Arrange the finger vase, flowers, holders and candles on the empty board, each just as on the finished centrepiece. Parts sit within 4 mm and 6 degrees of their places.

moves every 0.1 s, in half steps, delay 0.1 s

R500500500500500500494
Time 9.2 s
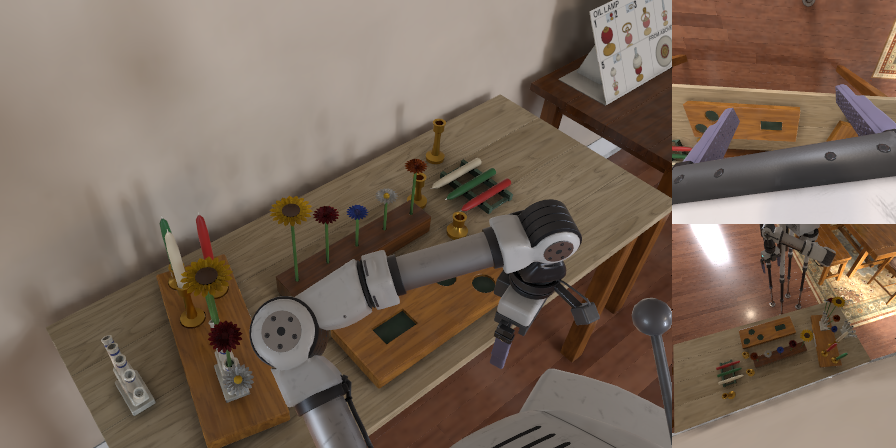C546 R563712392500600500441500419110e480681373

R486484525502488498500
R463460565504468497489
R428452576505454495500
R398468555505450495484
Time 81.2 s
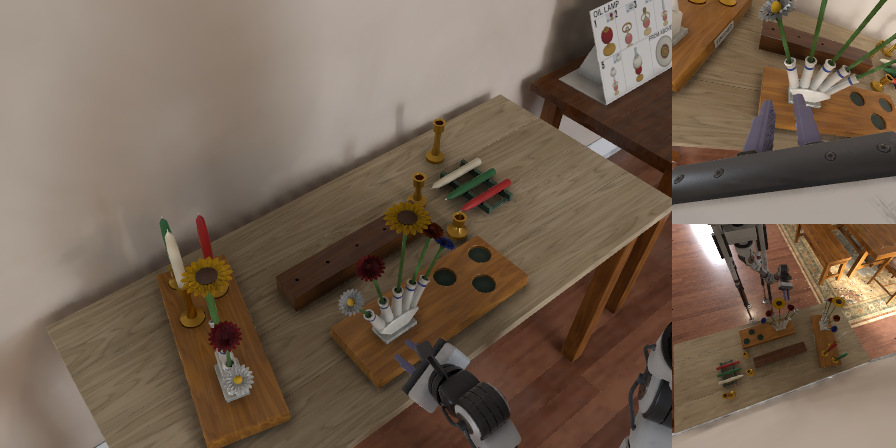C546 R526755414459549577562453563022e595796333

B500499500
B501496500
B502492500
B502488500
B503485500
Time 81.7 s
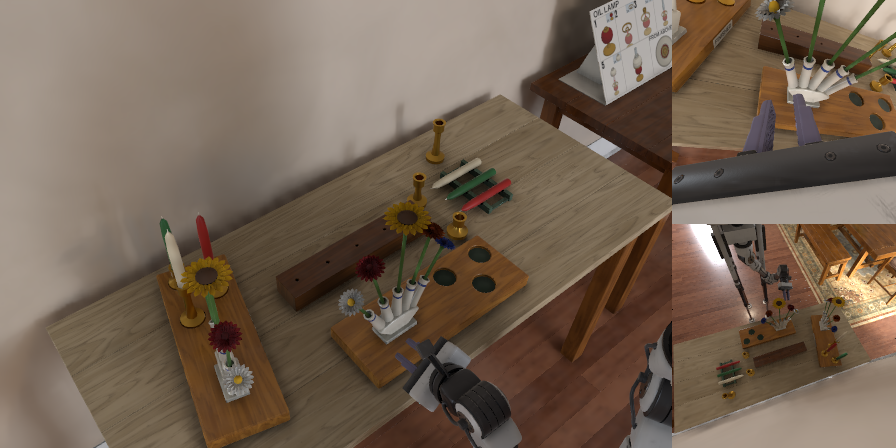C546 R527755415460549577562453563022e596796334

B503482500
B504479500
B505476500
B506473500
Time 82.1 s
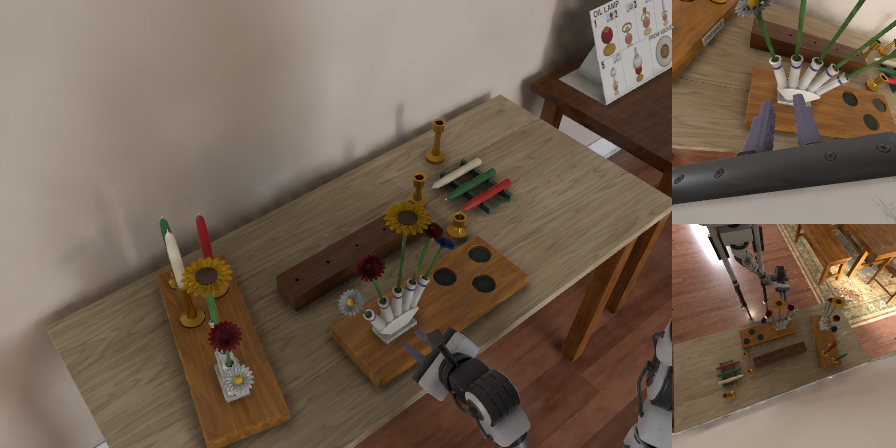C546 R531755420460549577562453563022e601796339

B506470500
B506467500
B507465500
B507463500
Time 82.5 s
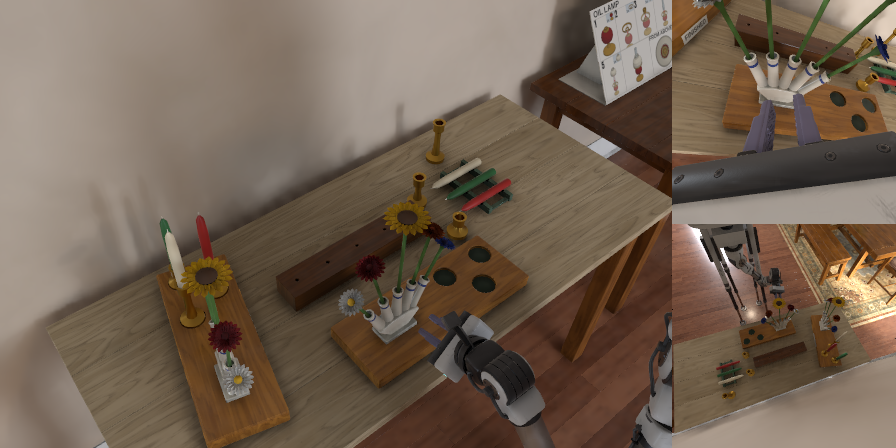C546 R539755429460549577562453563022e609796348

B508460500
B508458500
B509457500
B509456500
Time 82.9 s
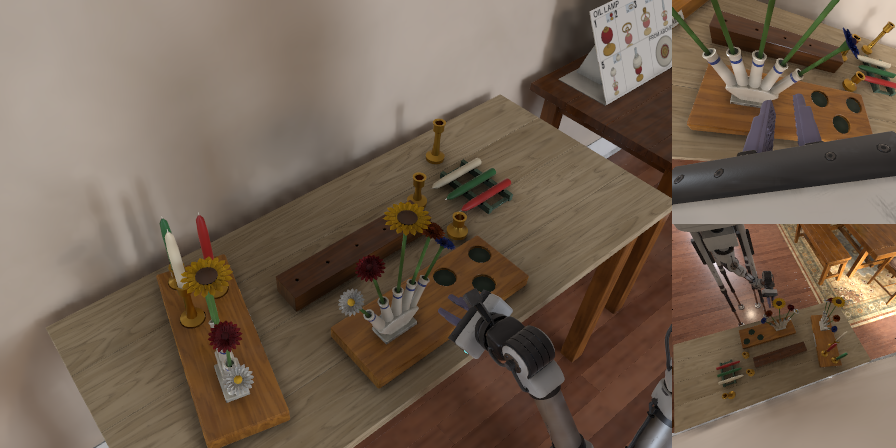C546 R550755441459549577562453563022e620796360

B509454500
B509453500
B509452500
B509452500
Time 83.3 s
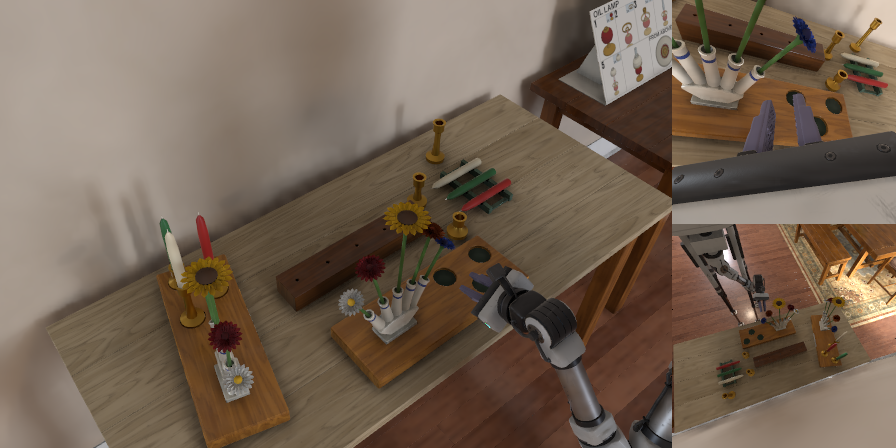C546 R563755455459549577562453563022e633796374

B509451500
B509451500
B510451500
B510452500
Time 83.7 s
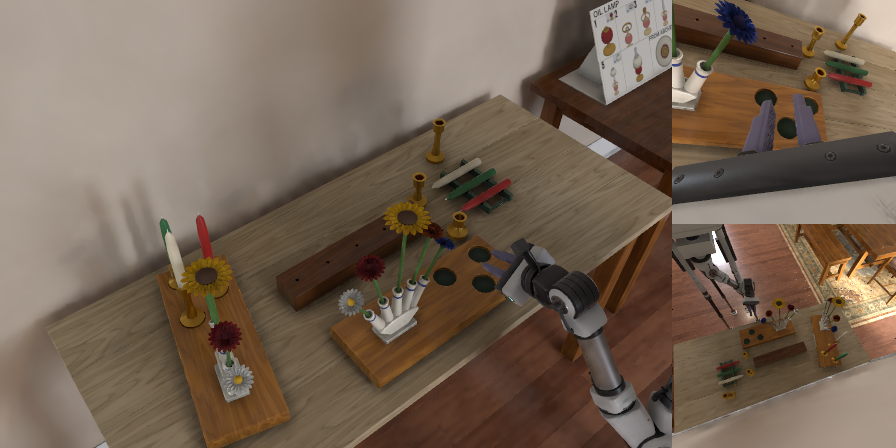C546 R577755470459549577562453563022e646796389

B509453500
B509454500
B509455499
B509456499
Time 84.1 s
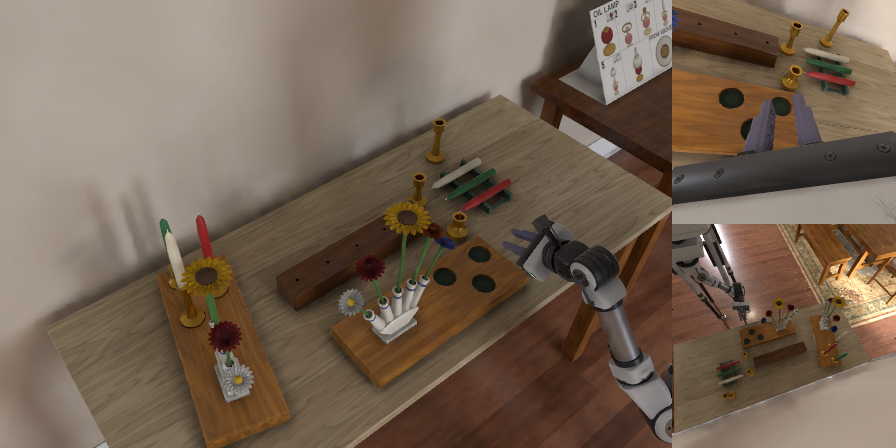C546 R590755484459549577562453563022e659796404

B508458500
B508459500
B507461500
B507463500
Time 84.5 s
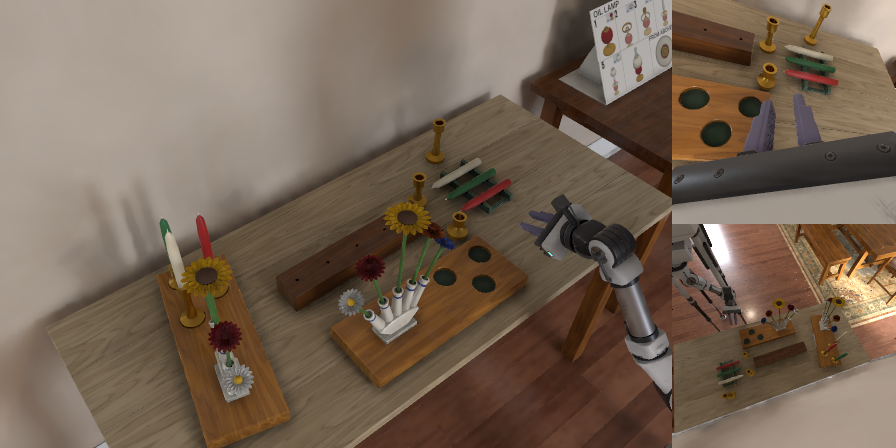C546 R602755498460549577562453563022e671796417

B507466500
B506469500
B506472500
B505474500
